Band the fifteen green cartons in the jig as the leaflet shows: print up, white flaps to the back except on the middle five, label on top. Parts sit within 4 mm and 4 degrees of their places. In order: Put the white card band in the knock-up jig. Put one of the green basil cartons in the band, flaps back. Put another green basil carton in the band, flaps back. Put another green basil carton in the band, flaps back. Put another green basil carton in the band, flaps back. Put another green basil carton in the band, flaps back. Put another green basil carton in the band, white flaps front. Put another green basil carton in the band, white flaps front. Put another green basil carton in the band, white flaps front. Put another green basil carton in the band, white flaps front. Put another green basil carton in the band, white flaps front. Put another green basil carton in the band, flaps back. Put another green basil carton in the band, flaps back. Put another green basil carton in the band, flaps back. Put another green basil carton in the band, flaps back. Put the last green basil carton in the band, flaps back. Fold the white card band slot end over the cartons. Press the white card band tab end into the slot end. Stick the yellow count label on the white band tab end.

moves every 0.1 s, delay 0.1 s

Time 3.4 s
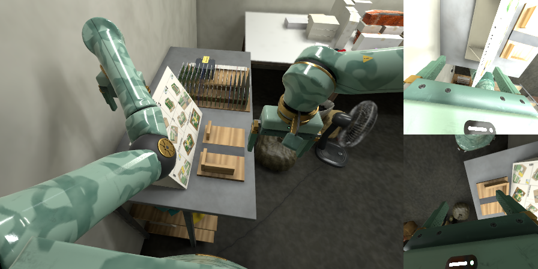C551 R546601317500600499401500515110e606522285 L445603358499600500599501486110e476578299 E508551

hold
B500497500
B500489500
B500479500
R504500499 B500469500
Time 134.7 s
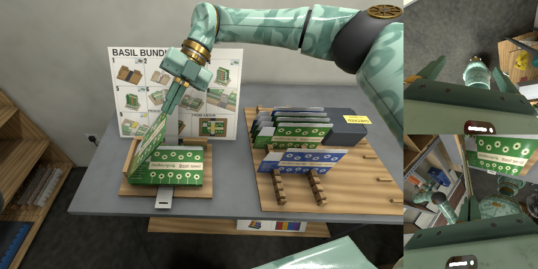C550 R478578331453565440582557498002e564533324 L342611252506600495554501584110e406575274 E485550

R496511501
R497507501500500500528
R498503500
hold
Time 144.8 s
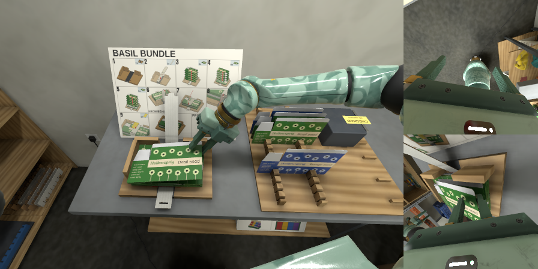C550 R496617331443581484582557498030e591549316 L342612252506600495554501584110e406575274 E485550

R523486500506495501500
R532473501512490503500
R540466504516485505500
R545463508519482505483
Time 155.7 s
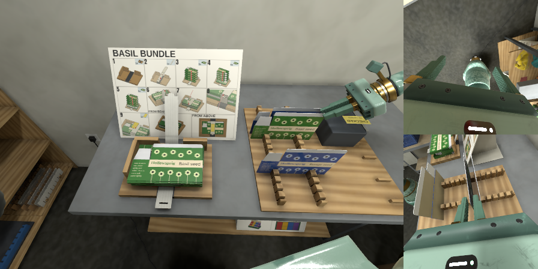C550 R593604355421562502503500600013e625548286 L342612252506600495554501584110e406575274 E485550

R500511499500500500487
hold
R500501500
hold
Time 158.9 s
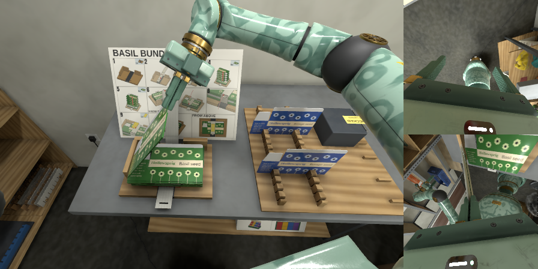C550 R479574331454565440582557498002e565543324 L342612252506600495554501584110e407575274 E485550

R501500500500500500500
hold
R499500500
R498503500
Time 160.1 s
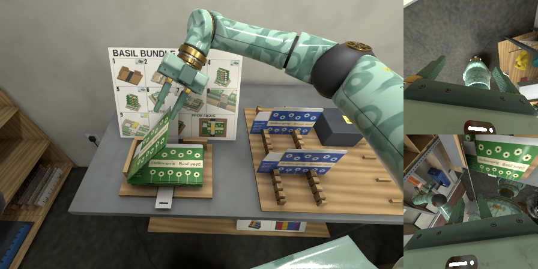C550 R476581332454565439582557498030e561546324 L342612252506600495554501584110e406575274 E485550

R502500499
R509508499502502500500
R517519499505504500500
R524529499509506500500
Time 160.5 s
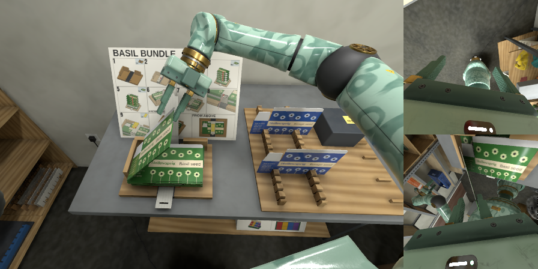C550 R479584332453566442582557498030e564546324 L342612252506600495554501584110e407575274 E485550

R526535500512508500500
R525538500514510500500
R522539500515510500500
R518539500514510499500
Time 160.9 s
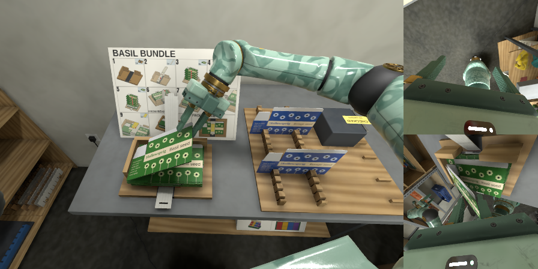C550 R490600332446575462582558498030e581553320 L342612252506600495554501584110e406575274 E485550

R514537500513509499500
R510530500510507500500
R509522499507505500500
R510512498
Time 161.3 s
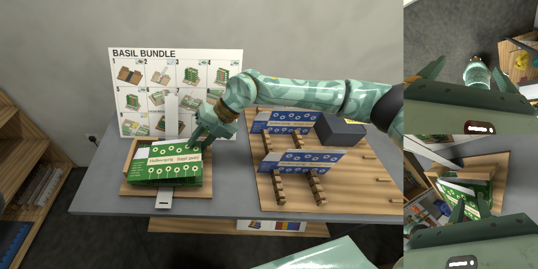C550 R495614332443580482582557498030e591559314 L342612252506600495554501584110e406575274 E485550

R512503497501500500500
R515493494503493498500
R515486491506484496500
R511491491510474493500
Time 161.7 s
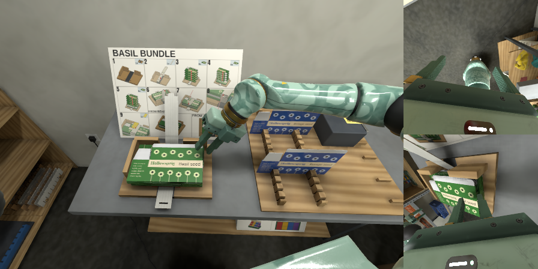C550 R502613329447583482583555510030e596556312 L342612252506600495554501584110e406575274 E485550

R508501491514466491520
R506506492515463491500
R506506493515462490500
R507506494516462490500
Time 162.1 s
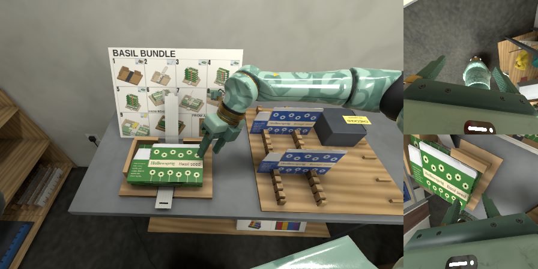C550 R505615326467592478572540557050e592552315 L342612252506600495554501584110e406575274 E485550

R506506495516462490500
R506505495515462490500
R506505496515464490500e479480508
R504504497513469492500e482483506
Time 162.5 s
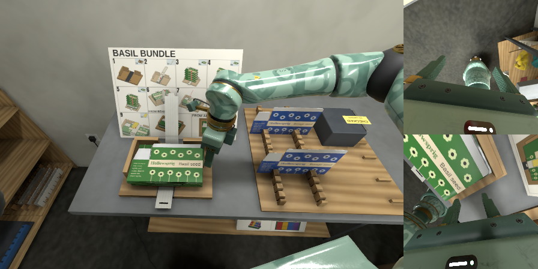C550 R507618324491599489531513594050e583545320 L342612252506600495554501584110e406575274 E485550

R503502497510476494500e486488504
R502501498505487496500
hold
hold
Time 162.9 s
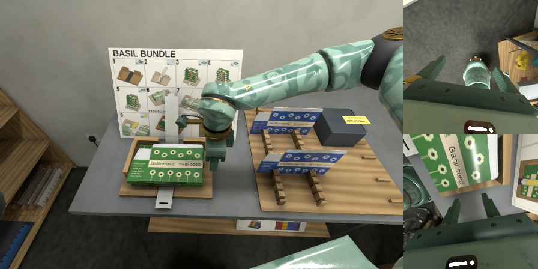C550 R508619323500600500502500600050e577539322 L342612252506600495554501584110e406576274 E485550

R500506500
R499513499
R498518499
R498521500
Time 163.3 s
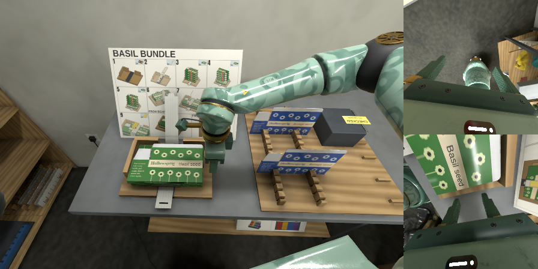C550 R508623323500600500502500600050e576541322 L342612252506600495554501584110e406575274 E485550

R498520500
R498516499
R494509500
R491503500
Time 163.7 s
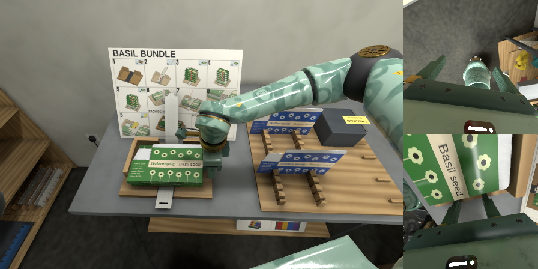C550 R507631323500600499502501600050e573546322 L342612252506600495554501584110e406575274 E485550

R491500500
R493500499
hold
R500498500
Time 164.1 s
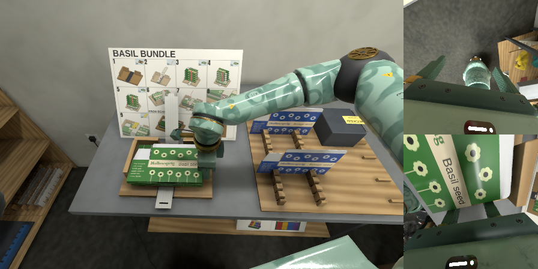C550 R503631323500600500503500600050e570548323 L342612252506600495554501584110e406576274 E485550

R504493500
R507485499
R504471494502500499500
R496461489504501498500
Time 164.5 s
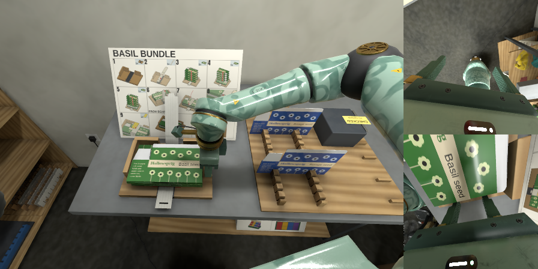C550 R505627323500600500503500600050e572545323 L342612252506600495554501584110e406575274 E485550

R482468480508501496500
R470482473512501494540
R464492471514501494540
R462497472516500494540
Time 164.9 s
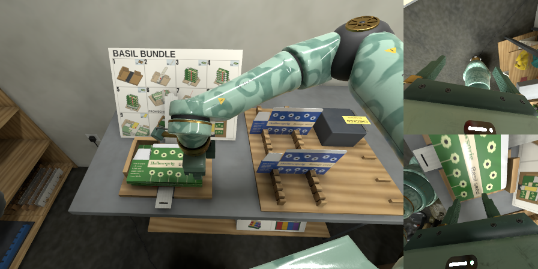C550 R496615314507599514503485599064e561537324 L342612252506600495554501584110e406576274 E485550

R461503475520500496531
R461509479522500498500
R466510484520500499500
R475507489515500500500
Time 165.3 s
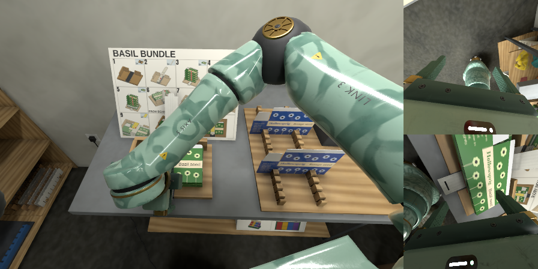C550 R479618304513589543502457590110e529535319 L342612252506600495554501584110e407576274 E485550

R487504494508500500500
R496501498
R500500500
hold
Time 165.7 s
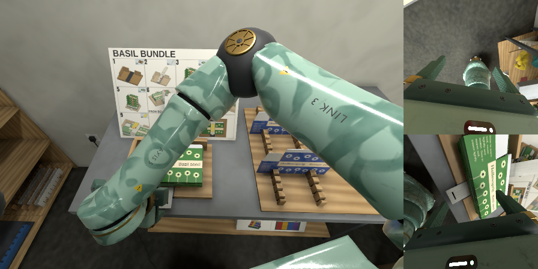C550 R474619302513584552502447585110e516535312 L342612252506600495554501584110e406576274 E485550

hold
hold
hold
R501499499
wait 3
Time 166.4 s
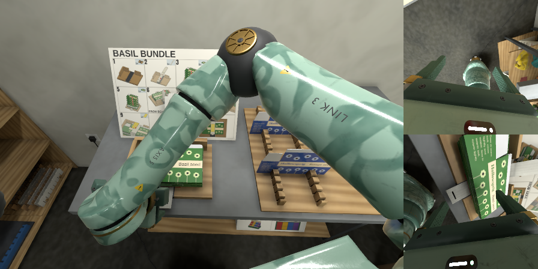C550 R474619302513585552502447585110e516535312 L342612252506600495554501584110e406575274 E485550

R500503500502500500500
R500508500503500500500
R500511500503500501500
R501512501503499501500
